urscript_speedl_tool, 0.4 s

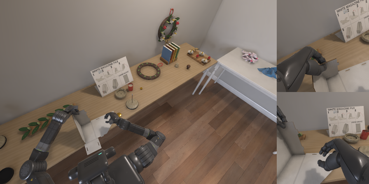R -229 1034 512, -68 74 -2, -21 -16 96, 18, tips 15 30 124, 24 63 125, 6 64 125, -10 40 66, -22 39 59. L -443 944 522, 29 94 18, 52 0 -86, 0, tips 15 -41 124, 22 -53 125, 7 -54 125, -10 -41 57, -21 -40 52. Base. Camera 1961, 3 78 62, 100 -4 0

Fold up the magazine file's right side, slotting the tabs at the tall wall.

speedl(in_tool([-0.111, -0.054, -0.008, -0.56, 0.01, 0.47]), a=5) # right
rq_move(208) # right
set_thumb([0.000, 0.000, 0.000]) # right
set_index([0.000, 0.000, 0.000]) # right
set_middle([0.000, 0.000, 0.000]) # right
set_ring([0.000, 0.000, 0.000]) # right
set_little([0.000, 0.000, 0.000]) # right
speedl(in_tool([-0.060, 0.002, -0.032, 0.01, 0.30, 0.00]), a=5) # left
rq_move(255) # left
set_thumb([0.000, 0.000, 0.000]) # left
set_index([0.000, 0.000, 0.000]) # left
set_middle([0.000, 0.000, 0.000]) # left
set_ring([0.000, 0.000, 0.000]) # left
set_little([-0.001, -0.003, -0.002]) # left
set_base([0.000, 0.000, 0.000])
